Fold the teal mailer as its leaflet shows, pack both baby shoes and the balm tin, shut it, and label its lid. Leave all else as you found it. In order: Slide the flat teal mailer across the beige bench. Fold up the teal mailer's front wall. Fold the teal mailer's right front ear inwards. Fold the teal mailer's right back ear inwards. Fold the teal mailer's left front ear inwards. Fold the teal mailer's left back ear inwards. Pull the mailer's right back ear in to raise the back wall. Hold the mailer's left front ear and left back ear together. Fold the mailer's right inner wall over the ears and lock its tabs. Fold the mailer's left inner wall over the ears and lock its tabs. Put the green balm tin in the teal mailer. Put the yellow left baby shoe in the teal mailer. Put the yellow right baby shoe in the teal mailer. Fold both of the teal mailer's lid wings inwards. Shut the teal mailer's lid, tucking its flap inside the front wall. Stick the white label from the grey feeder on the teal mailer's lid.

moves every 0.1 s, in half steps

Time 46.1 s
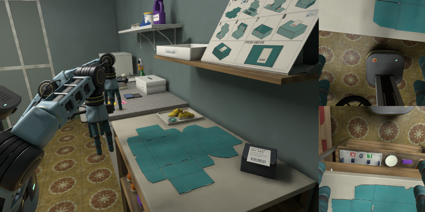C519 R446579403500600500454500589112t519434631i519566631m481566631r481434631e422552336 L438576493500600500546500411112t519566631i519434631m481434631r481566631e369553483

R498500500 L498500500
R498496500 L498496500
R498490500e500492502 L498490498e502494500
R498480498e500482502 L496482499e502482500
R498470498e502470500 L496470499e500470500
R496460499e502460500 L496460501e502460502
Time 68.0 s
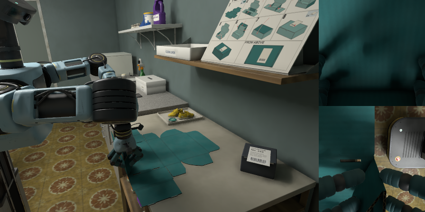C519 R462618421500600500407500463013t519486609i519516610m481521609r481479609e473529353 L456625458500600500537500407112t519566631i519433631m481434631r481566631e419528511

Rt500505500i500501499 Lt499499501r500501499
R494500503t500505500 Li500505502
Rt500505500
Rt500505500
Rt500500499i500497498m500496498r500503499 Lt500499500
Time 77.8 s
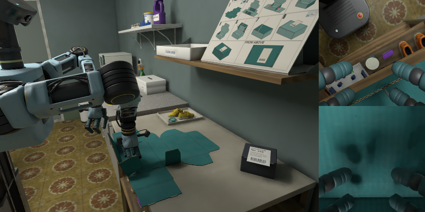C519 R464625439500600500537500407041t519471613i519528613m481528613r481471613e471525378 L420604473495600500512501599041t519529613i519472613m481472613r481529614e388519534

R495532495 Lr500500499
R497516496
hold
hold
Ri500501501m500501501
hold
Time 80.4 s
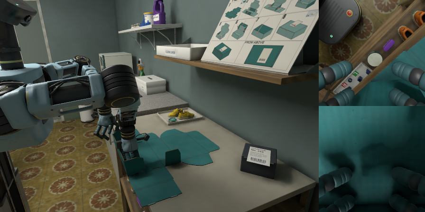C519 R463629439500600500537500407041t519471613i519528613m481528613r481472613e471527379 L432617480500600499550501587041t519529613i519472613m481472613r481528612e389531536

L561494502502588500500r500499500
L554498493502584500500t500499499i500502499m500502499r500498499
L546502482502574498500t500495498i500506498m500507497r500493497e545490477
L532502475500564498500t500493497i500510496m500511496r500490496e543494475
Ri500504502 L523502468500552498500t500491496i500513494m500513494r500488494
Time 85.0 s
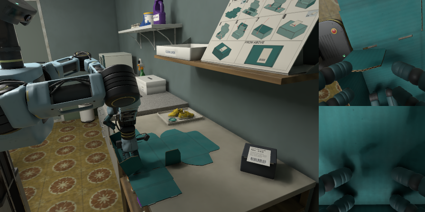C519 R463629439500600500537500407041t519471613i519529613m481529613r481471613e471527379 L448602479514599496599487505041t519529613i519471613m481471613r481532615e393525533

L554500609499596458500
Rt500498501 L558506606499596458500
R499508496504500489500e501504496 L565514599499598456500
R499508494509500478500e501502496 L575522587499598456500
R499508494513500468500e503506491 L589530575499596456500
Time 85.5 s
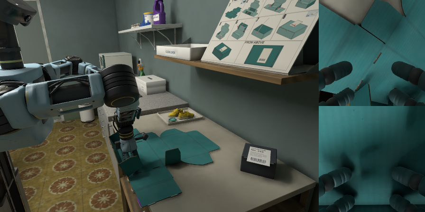C519 R463628439507600502537500407043t519471613i519529614m481529613r481471613e472527378 L462604499533591476572460444041t519529613i519471613m481471613r481529613e376530540

R499508494513500466500e503514493 L599540561499594456500
R499508496510500474500t500499500e503518495 L599554547498586460500
Rm500504502 L587568535499574466500
R502510498503500493500i500502501 L560578521498550476500
L532582509
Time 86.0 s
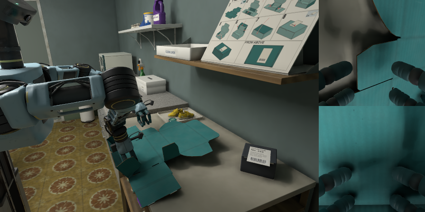C519 R463628439521598508537500407043t519471613i519530614m481529613r481471613e472528377 L479616508535583456523447419041t519529613i519471613m481471613r481529613e387541536

L512562500
Ri500502500
hold
Rt500500499
Ri500501500
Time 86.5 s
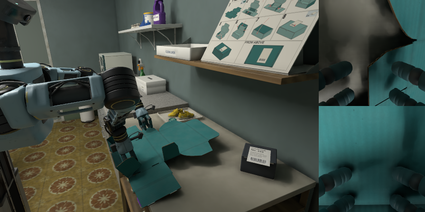C519 R463628439521597508537499407042t519471613i519529613m481529613r481471613e472528378 L479622508536582455521446418041t519529613i519471613m481471613r481529613e390546535

L499500496
L502500488
L509500470
Ri500501500 L517500453
L523498444
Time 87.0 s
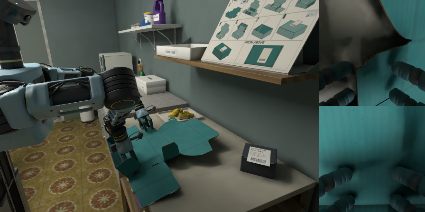C519 R463628439521598508537499407041t519472612i519529613m481529613r481471613e472528378 L481622503536582455521446418041t519529613i519471613m481471613r481529613e391546534

R502508498501500504500 L522498448500500502500
R502508498496500513500i500501500 L516498463500500510500
R502508498493500521500 L511496480501500518500
R502508498492500526500 L507496491500500522500
R502508498490500528500 L505494493500498524500
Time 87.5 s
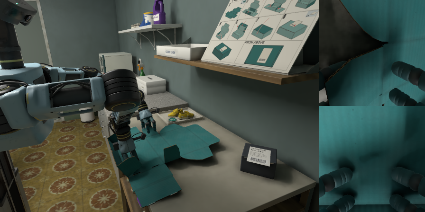C519 R463628439510599503537500407040t519472612i519528613m481529613r481471613e472529376 L484622498528585455526449418041t519529613i519471613m481471613r481529613e398545531

R502508498490498528500 L503496493500498526500
R502508498492498524500 L506488487506498523500
R500506498495500517500t500499501 L510472474513500520500
L517460455527500518500
R500506498501500504500i500502501r500497501 L522462438539500518500e568440446
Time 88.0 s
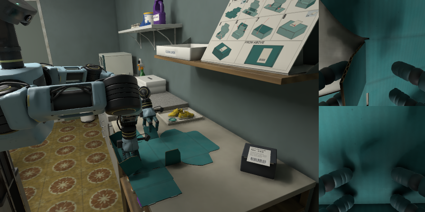C519 R463628439497600498537500407040t519472612i519528612m481530614r481471613e473532376 L486618493514592463534460415041t519529613i519471613m481471613r481529613e406542526

Rm500503501 L528476425552500520500
Rt500498501m500502501 L532496420558500523500
L532514422554500520500
Rt500498501i500503501r500498500 L529528426541500516500
L522538438526500508500
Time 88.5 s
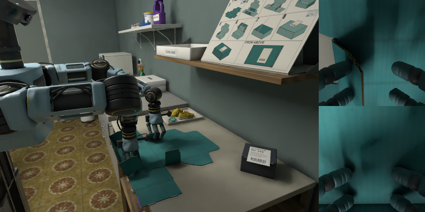C519 R463628439497600499537500407040t519472612i519528612m481529613r481470614e473533376 L492619479501600496537496407041t519529613i519471613m481471613r481529613e423534506

Rm500502501r500499500 L516542451513500504500
Rt500498502i500503502 L511542466
L506536477
L504530485t500499499i500503499m500502499r500498499
Ri500503502m500501500r500500499 L501518496t500494497i500510496m500510496r500490496
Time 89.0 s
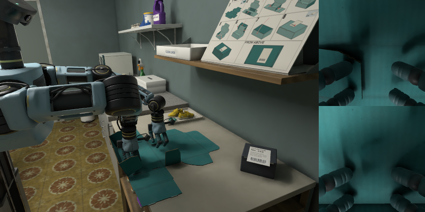C519 R463628439497600499537501407040t519472613i519528612m481529614r481470614e473533375 L494627473500600500537500407039t519528613i519472612m481472612r481528612e427540496

Rr500501499 L497502507t500488494i500517491m500517491r500483491
Rt500497501 L490480516t500484489i500523484m500523484r500477484
Ri500504502 L486462529t500501499i500497500m500497500r500503500
L482456539
Rm500501500 L479460548t500505503i500489507m500489507r500511507
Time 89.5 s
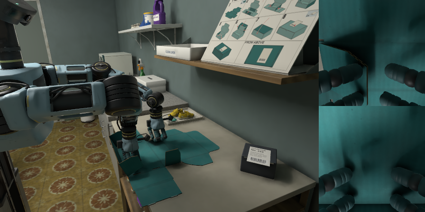C519 R463628439497600499537501407040t519472613i519528612m481529613r481471613e473532375 L492622478500600500537500407025t519522609i519481608m481481607r481519608e426537500

L476468554t500500501m500495504
L474478555499500504500t500495500i500504501m500504501r500496501
L474490551496500513500t500495500
Ri500505503 L471500545491500522500t500495500i500505500m500506500r500495500
L470506541488500528500t500495500i500505500m500505500r500495500
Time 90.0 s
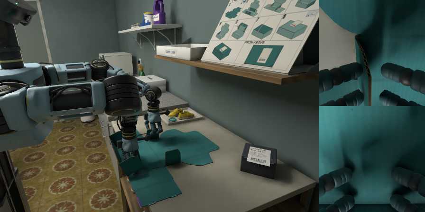C519 R463628439497600499537500407040t519472613i519528612m481529613r481471613e473532375 L487619488493600497537500407016t519516609i519484609m481484609r481516609e422534508

Rt500497502 L473506533490500526500t500495500i500505500m500505500r500495500
L481504521t500495500i500505500m500505500r500495500
Rm500500499 Lt500495500i500505500m500505500r500495500
Ri500505503 Lt500495500i500505500m500505500r500495500
Lt500495500i500505500m500505500r500495500
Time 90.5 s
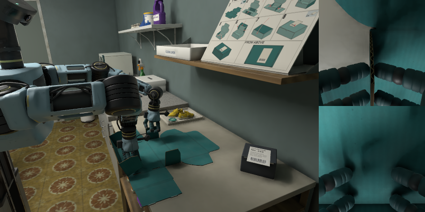C519 R463628439497600499537501407040t519472613i519528613m481528613r481471613e473532375 L484619492484598493537500407001t519508609i519491609m481491609r481509609e422537508

Lt500495500i500505500m500505500r500495500
Rt500496501 Lt500498498i500504497m500504497r500497497
Ri500506503 Lt500493492i500512488m500512488r500488489
Lt500488486i500519479m500519479r500482480
Lt500486486i500520478m500520477r500480478
Lt500488489i500519481m500519480r500481481
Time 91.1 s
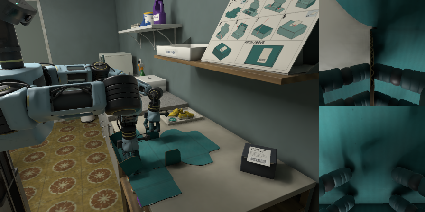C519 R463628439497600499537500407041t519471613i519528613m481528612r481471613e473532375 L484619492484598494537500407000t519506607i519494607m481494607r481506607e422538507

hold
L500496500
hold
L500496500
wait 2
Rt500496502i500506504m500501501 L496494499505500491500
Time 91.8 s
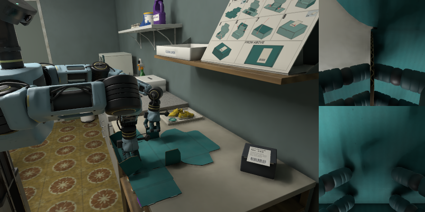C519 R463628439497600499537500407041t519471613i519528613m481528612r481471613e473532375 L484619492484598494537500407000t519506607i519494607m481494608r481506607e422538507

L491492497509500480500
L485488494513500468500
L481486493517500457500
Rt500497501 L476486492518500450500
Ri500507503 L474490488520500446500e451454548
